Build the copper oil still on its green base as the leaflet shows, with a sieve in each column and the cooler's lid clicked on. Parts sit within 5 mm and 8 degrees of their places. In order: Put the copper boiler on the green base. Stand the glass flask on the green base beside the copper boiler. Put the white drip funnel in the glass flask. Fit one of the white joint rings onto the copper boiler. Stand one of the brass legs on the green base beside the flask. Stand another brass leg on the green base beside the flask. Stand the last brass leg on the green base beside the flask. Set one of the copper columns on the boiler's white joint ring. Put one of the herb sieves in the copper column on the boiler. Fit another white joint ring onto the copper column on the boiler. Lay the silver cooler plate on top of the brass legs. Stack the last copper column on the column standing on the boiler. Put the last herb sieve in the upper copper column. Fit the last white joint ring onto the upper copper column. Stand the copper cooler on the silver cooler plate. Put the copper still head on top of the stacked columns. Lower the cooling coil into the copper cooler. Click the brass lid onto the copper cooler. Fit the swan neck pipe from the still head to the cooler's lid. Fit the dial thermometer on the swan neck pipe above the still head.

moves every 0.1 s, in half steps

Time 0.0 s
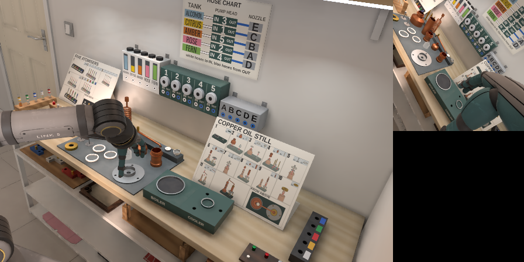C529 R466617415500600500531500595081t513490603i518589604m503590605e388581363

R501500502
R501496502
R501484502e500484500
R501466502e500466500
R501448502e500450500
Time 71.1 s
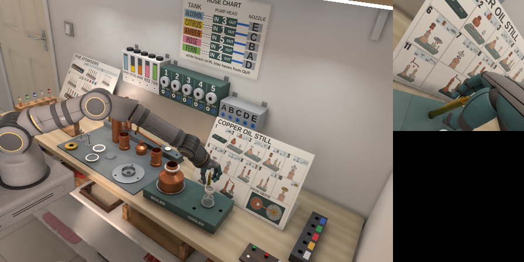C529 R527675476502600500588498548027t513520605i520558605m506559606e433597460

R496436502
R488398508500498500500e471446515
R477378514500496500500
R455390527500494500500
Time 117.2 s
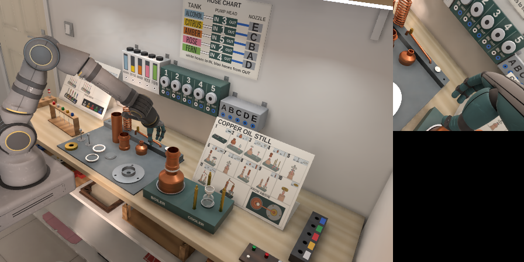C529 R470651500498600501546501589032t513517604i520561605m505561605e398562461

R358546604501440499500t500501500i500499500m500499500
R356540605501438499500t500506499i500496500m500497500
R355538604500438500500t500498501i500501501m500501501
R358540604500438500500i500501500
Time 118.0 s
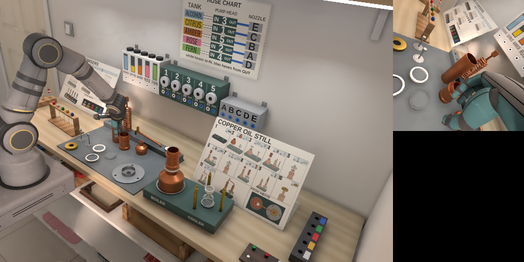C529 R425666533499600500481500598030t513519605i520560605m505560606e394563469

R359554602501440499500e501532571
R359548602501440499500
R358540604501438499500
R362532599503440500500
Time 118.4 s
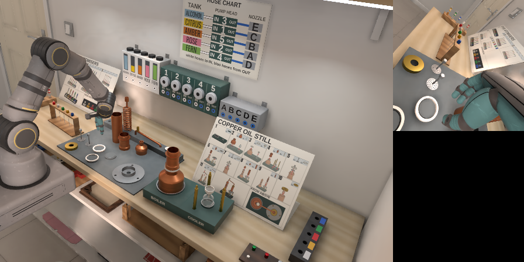C529 R402673550500600499450501586030t513518605i520560605m505560606e393568480

R371530591501446501500
R399536571501458501500
R433544548500472500500
R463536526
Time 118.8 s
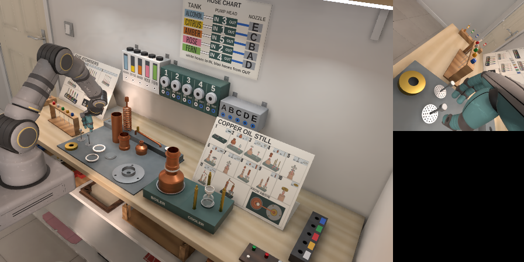C529 R387679561500600499432500573030t513518605i520560605m505560606e392576491

hold
R495508503503498500500
hold
R501500499
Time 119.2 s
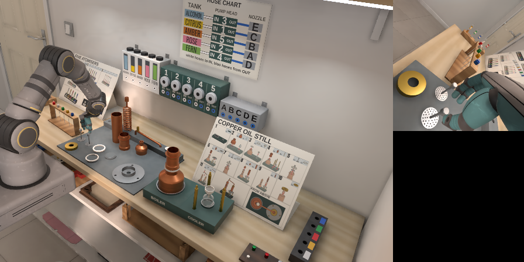C529 R385681562500600500430500572030t513518605i520560605m505560606e392578493

hold
R503500500
R503512500
R501524501
R501532501
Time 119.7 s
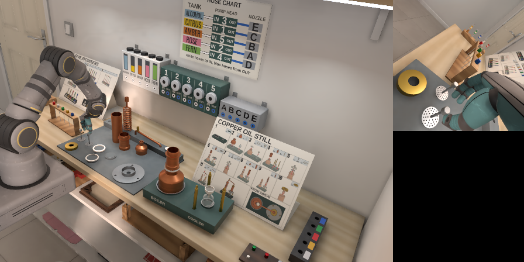C529 R385682562500600500430500572030t513518605i520560605m505560606e393579493

R501534501
R501524501500498500500
hold
hold
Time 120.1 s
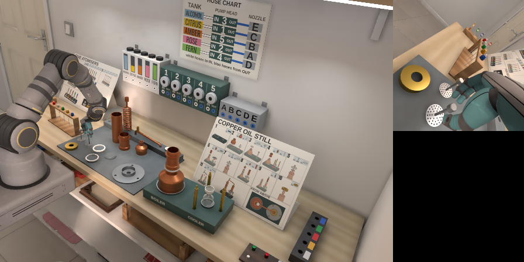C529 R386687562500600500430500572030t513518605i520560605m505560606e394581495

R501502499500500500500
hold
R501500499
Rt500504500i500498500m500497500
Rt500506500i500496500m500495500
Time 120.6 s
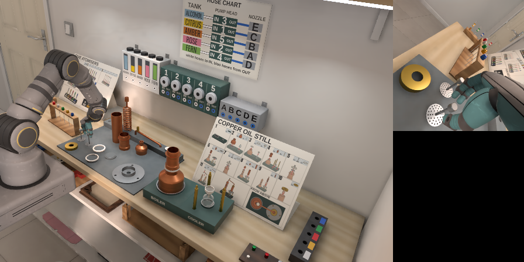C529 R386687562500600500430500571027t513520605i520559605m505559606e394582495

Ri500496500m500494500
Rt500505500i500496500m500494500
Rt500504500i500496500m500494500
Rt500505500i500496500m500494500
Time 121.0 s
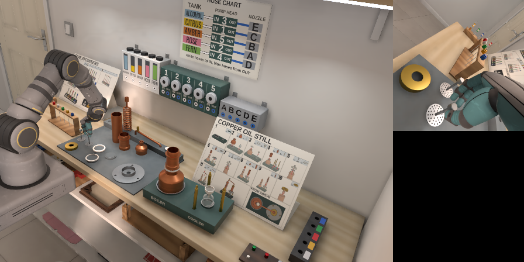C529 R386687562500600500430500571015t513526605i520554605m505552606e394582495

Rt500505500i500496500m500494500
Rt500505500i500496500m500494500
Ri500496500m500494499
Rt500500499i500495500m500499499
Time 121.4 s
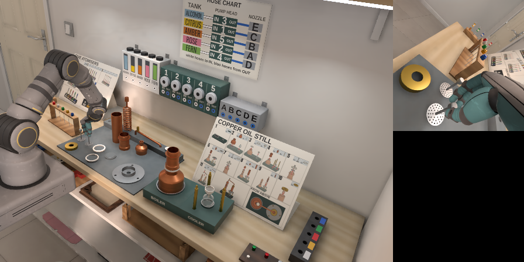C529 R386687562500600500430500571008t513529605i520550605m505548606e394582495

Ri500495500
Rt500503499i500498500m500498499
Rt500508498m500496498
Rt501512497i499499499m500494498
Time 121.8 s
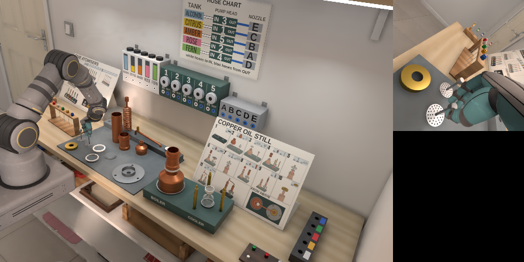C529 R386687562500600500430500571007t513528605i520548606m505547605e394582495

Ri499498498
Ri499497498
hold
Ri499496499
hold
Rt500510497
Rm499494497
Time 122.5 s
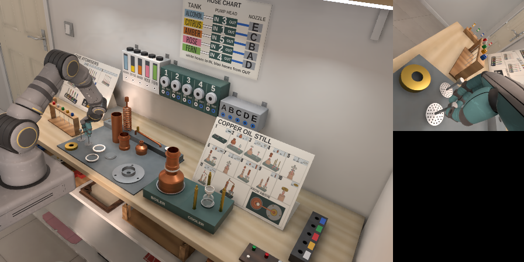C529 R386687562500600500430500571006t513530605i520549605m506547606e394582495

R501494499
R501472499i499495498
R505446497500502500500t500511497e478468480
R522428485500510500500
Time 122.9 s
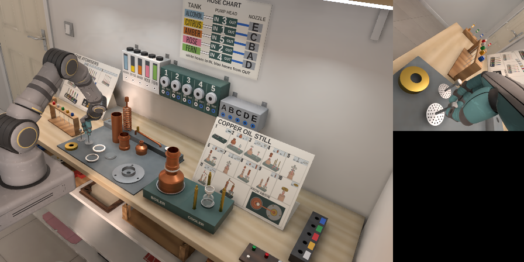C529 R386684562500600500430500571005t513530605i520549605m505546605e393580494

R546424466500520500500m500495498
R581428441499534501500i499494498
R611436420499546501500t500511496
R630438404499554501500
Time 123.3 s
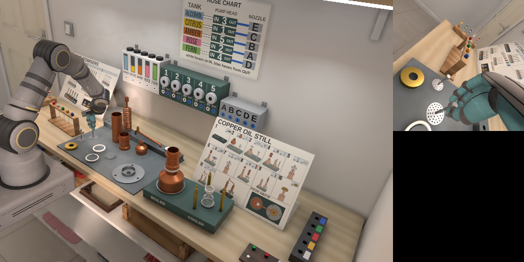C529 R396673555500600500442500581005t513530605i520549605m505546605e392570484

R637438397500558500500
R638432395500560500500
R637428397499560499500
R637422400497558500500
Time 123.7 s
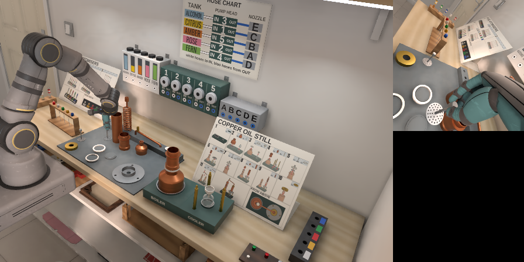C529 R417662539500600501470500596005t513531605i520549605m505546605e391562471

R637420400499558501500
R637420400500558500500
R636422398500558500500
R636424398499560499500
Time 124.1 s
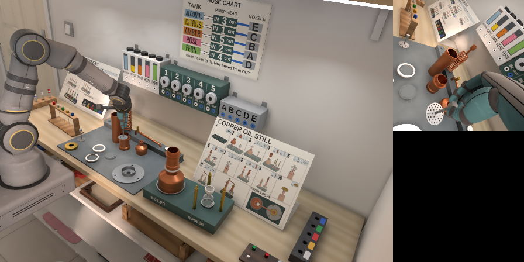C529 R436651525500600500498499600005t513531604i520549605m505546606e388559461

R638426398497560500500
R640430397499560499500
R642432396499560499500
R641434395500560500500
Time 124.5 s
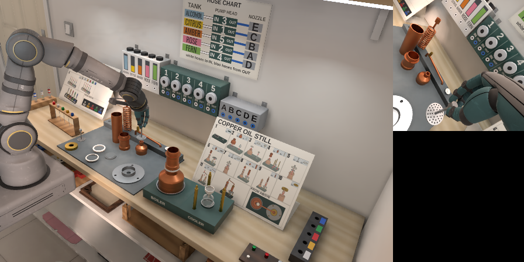C529 R461639507500600500534500594005t513531604i520549605m505546606e389558457

R640438397500560500500
R633448401500558500500
R622462410499554499500
R595492429499542499500e542520522
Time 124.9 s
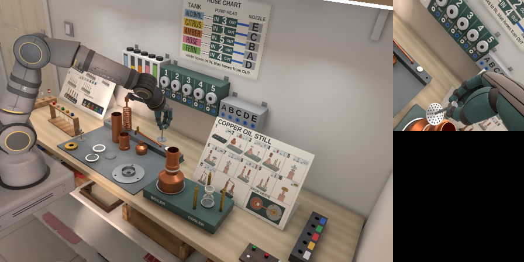C529 R482630491499600500562500579005t513531604i520549605m505546606e395560458

R568516451499530499500
R539522474
R519516488
hold
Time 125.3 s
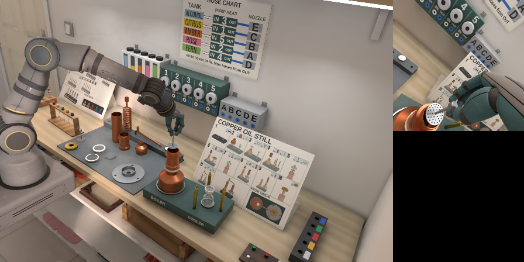C529 R491632485499600500571501570005t513531604i520549605m505546606e399563461

hold
hold
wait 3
R501502499500500497500
R501504499
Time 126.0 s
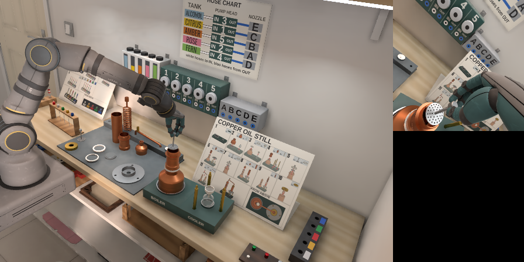C529 R491633485500600500572500570005t513531604i520549605m505546606e399563461

R501508499500500494500
R501512499500500497500
R500514500
R501514501
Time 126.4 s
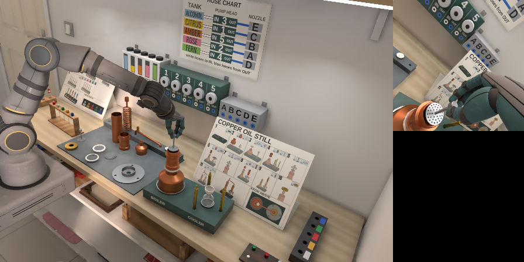C529 R491634484502600500572499570005t513531604i520549605m505546606e399563461

R501514501
R501514501
R500516500
R500516500
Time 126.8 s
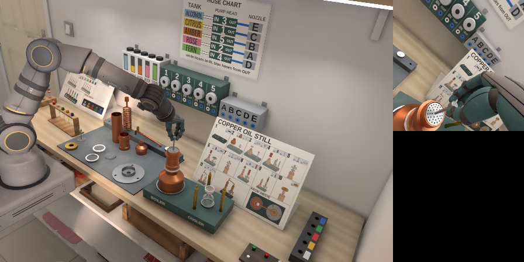C529 R491637484502600500572499570005t513531604i520549605m505546606e400563461

R500514500
R501514501
R501514501
R500514500i499493498
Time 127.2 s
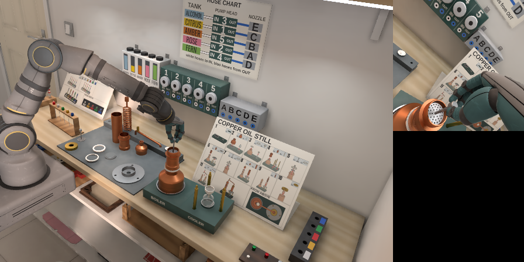C529 R491639484502600500572499570005t513531604i520549605m505546606e401563461

R500514500
R500514500
R500516500
R501516501
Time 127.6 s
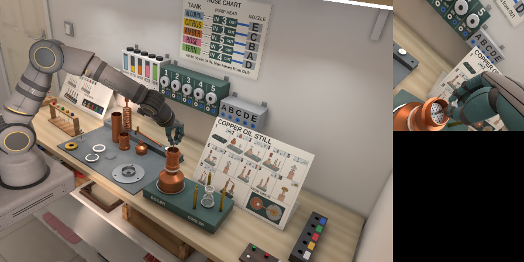C529 R491641484502600500572499570005t513531604i521549605m505546606e402564461

R501514501
R501514501
R500514500
R500514500
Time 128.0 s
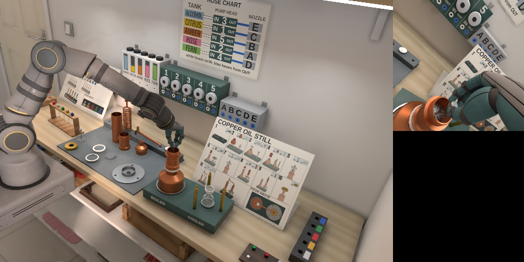C529 R491644484502600499572499570005t513531604i521549605m505546606e403564461

R500514500
R500514500
R500512500
hold
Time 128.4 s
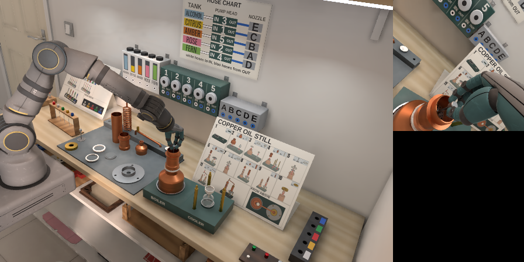C529 R491646484502600500572499570005t513531604i521549605m505546606e403565462

hold
Ri498493497
hold
hold
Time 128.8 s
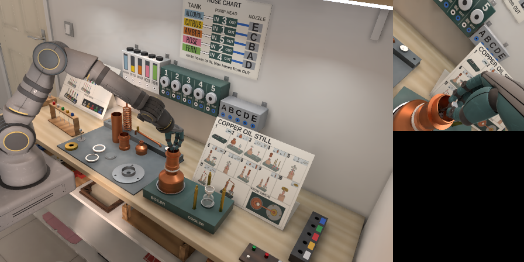C529 R491647484502600500572499570005t513530604i520548605m505546606e404565462

Rt500505499i499496499m500497499
Rt501500500i501500500m500500501
Rt500499500i500501500m500501500
Rt500499500i500502500m500502500
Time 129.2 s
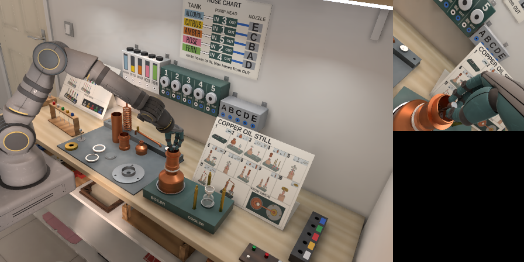C529 R491647484502600500572499570007t513529605i521549605m505547606e404565462

Rt500499499i500503500m500503499
Rt500498500i500503500m500503500
Rt500492500i500508500m500510500
Rt500491500m500510500
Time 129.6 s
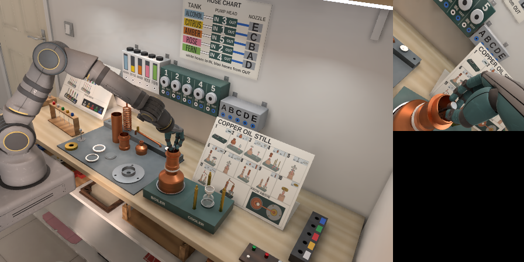C529 R491647484502600500572499570014t513526605i521553605m505551606e404565462

Rt500493500
Rt500497500
Ri499501500
hold
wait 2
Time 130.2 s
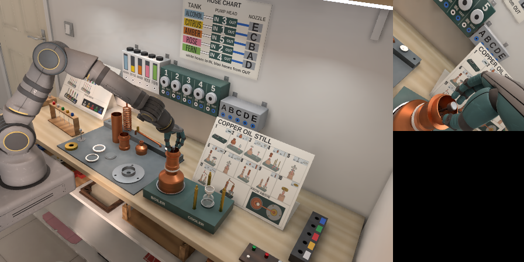C529 R491647484502600500572499570028t513519605i520559605m505559606e404565462

R486494509500492500500t500496500i500505500m500505500
R467492519500484500500t500490500i500510500m500510500
R440510532500472500500t500485500i500515500m500515500
R416538543500460500500t500482500i500517500m500517500
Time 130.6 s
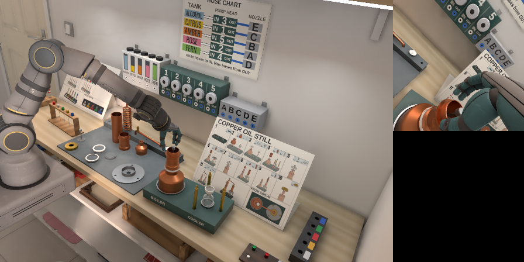C529 R485647487502600500565499576050t513509605i520571606m505571606e401564461

R394564553499448501500t500486500i500513500m500513500
R380578560499440501500
R368578568499436501500
R360572571500432503500
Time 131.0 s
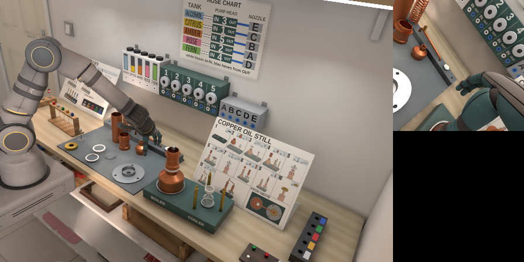C529 R466659497502600499537500593071t512497605i520581605m505581606e399562460

R356564573500430503500
R354560574500428503500
R356564573500428503500
R357570571500430503500
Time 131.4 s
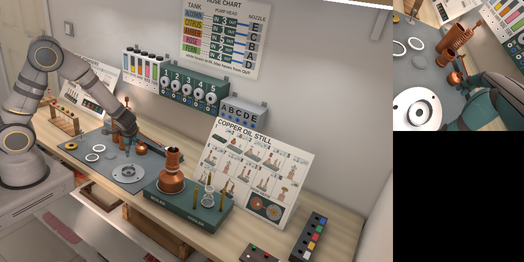C529 R443669509501600500499500600071t512497605i520581605m505581606e399563462

R358574570500430503500
R360574571500432500500
R356568573500430500500e514530560
R356560573501430501500e507532565
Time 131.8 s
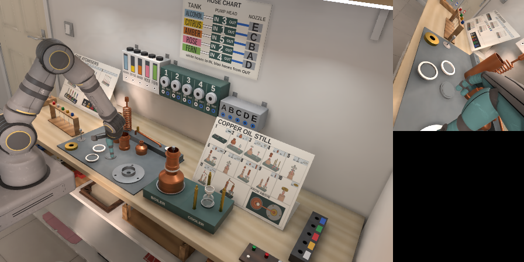C529 R424679519501600500467501594071t512497605i520581605m505581606e401566469

R358556570500432503500
R371552565500436503500
R401554549499450501500
R433554534500466500500
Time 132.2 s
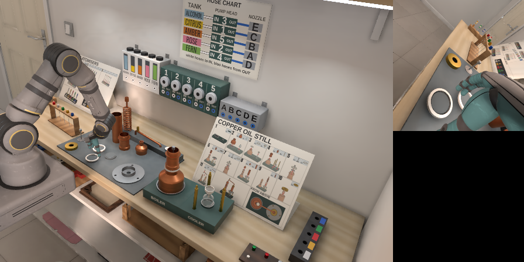C529 R402689530500600499434501575071t512497605i520581605m505581606e402572480

R464542516
R483524507
hold
hold
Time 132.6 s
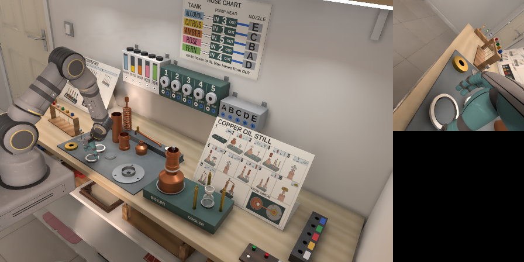C529 R398693531500600500430501572071t512497605i520581605m505581606e404576484

hold
R500522500501500501500
R500540500
R500540500
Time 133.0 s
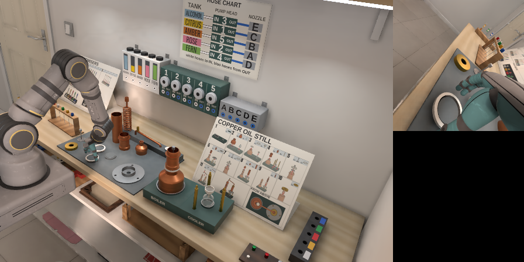C529 R398697531500600500430500572071t512497605i520581605m505581606e405578485

hold
hold
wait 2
Rt500501500i500498500m500498500
Rt500503500i500496500m500496500
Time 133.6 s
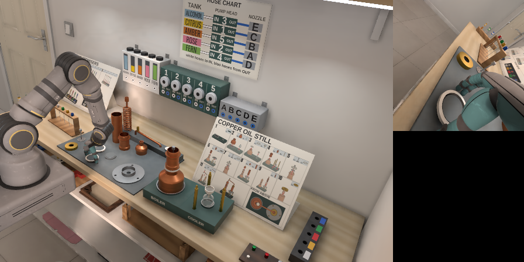C529 R398699531500600500430500572071t512497605i520580605m505581606e407580486

Ri500496500
Rt500503500i500496500m500496500
Rt500503500i500496500m500496500
Ri500496500m500495500
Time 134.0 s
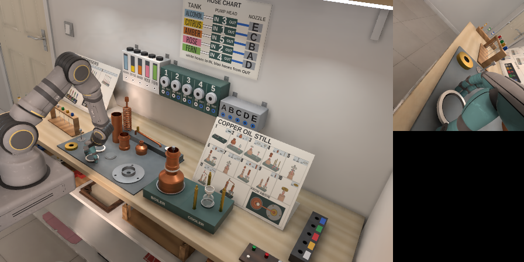C529 R398699531500600500430500572062t513501605i520575605m505576606e407580486

Rt500502500i500496500m500495500
Rt500502500i500496500m500495500
Ri500496500m500495500
Rt500502500i500496500m500495500
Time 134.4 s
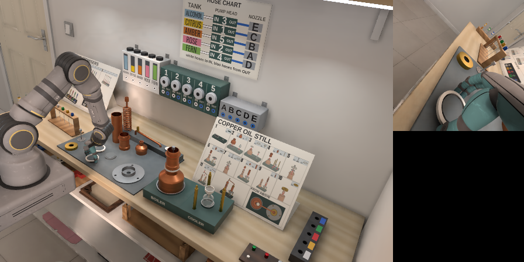C529 R398699531500600500430500572055t513503605i520570605m505570606e407580486

Rt500498500i500495500m500500499
Ri501500500m500499499
Rt500505500i500499500m500497499
Rt500510500i500496499m500494499
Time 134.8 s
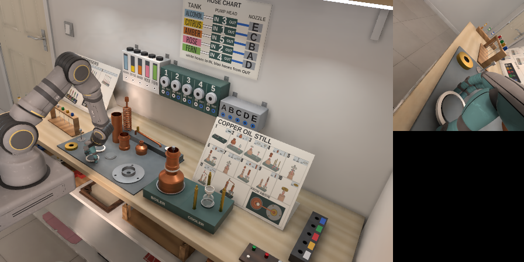C529 R398699531500600500430500572055t513502605i520569605m505569605e407580486

Rt500513500i499494500m500493499
hold
Rt501512500i499494500m500492499
hold
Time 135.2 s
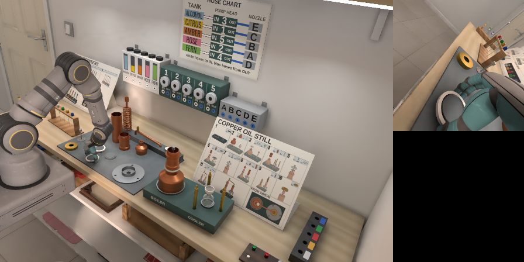C529 R398699531500600500430500572053t513503605i520568606m505568605e407580486

hold
R503472500t500512500
R508444497500502500500
R530422487500514500500
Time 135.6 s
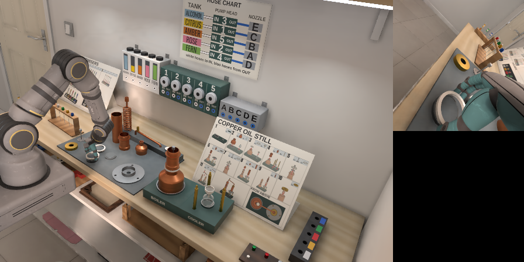C529 R399694531500600501431500572053t513503605i520568606m505568605e406578484

R558416471499528501500
R595418453499546501500
R624422439499558501500
R637420429500566500500
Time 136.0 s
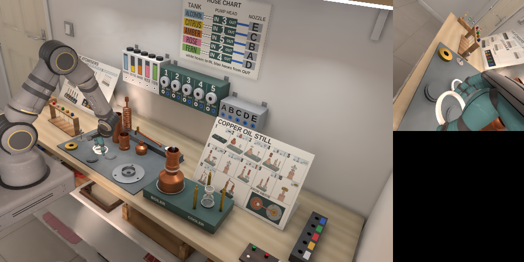C529 R413681524500600500450500587053t513503605i520568606m505568605e402569474

R646418426500570500500
R643410426500570500500
R644406427500570500500
R642404428500570500500
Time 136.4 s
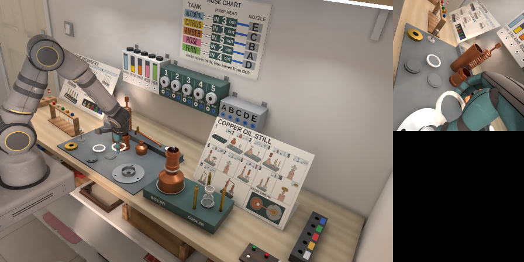C529 R436667513500600501487499599053t513503605i520568606m505568605e397563464

R644406427500570500500
R644408427500572500500
R646410426500572500500
R646412426499572499500
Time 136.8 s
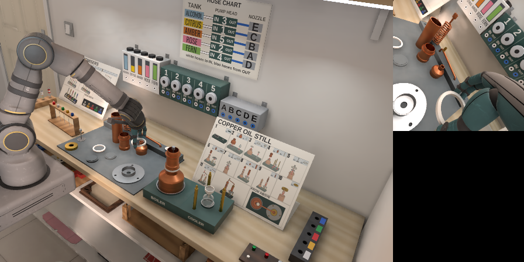C529 R459653501500600501525500597053t513503605i520568606m505568605e395560458

R649414426499572499500
R644418427499570499500
R638428432500566500500
R615454442500556500500
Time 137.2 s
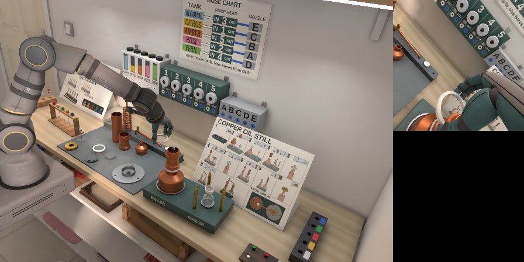C529 R481640490499600500559500581053t513503605i520568606m505568605e397561458

R589486456500544500500
R556524472499530499500e531518519
R530548487e527516518
R512544495
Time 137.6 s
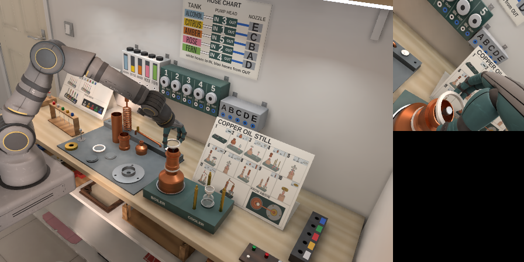C529 R490643485499600500571501570053t513503605i520568606m505568605e402564460

hold
hold
R499504501t499512499i500494499
hold
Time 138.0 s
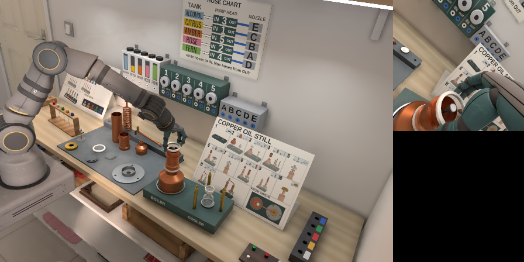C529 R491646485500600500572500570053t513503605i520568606m505568605e404565461

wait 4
R501500501
hold
hold
R500500503
R502502504t501513501i499496500
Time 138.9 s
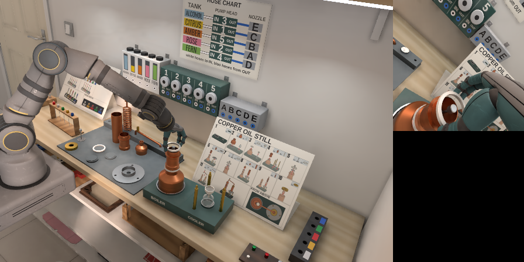C529 R491646485500600500572500570052t512503604i520567605m505568605e404565461

R502504504500500497500
R503506505
R503508503
R501510501499500499500
